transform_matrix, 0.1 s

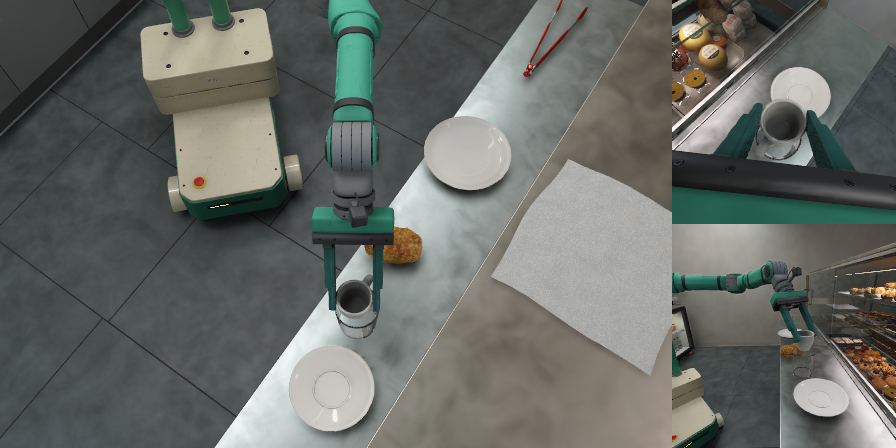R 859 285 1060, 63 -12 -76, -22 -97 -3, 62. Camera 1208 232 2099, -43 4 -90, 18 98 -4
matrix: 0.739 -0.225 0.635 0.859 -0.190 -0.974 -0.124 0.285 0.646 -0.029 -0.763 1.060; gripper: 0.062

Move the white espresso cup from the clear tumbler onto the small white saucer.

matrix: 0.747 -0.177 0.641 0.879 -0.151 -0.984 -0.096 0.274 0.647 -0.025 -0.762 1.062; gripper: 0.058
